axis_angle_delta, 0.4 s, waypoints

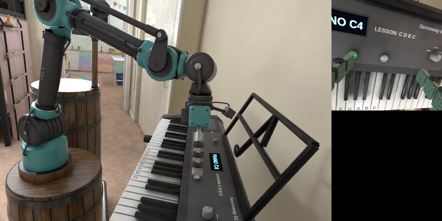R 650 415 1006, 23 1 -97, 86 -47 20, 116. Camera 1050 158 1303, -89 33 -31, 31 94 11

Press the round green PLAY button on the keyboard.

position: -1.1 -2.2 6.1; rotation: -0.39 -0.92 -0.08 0.3
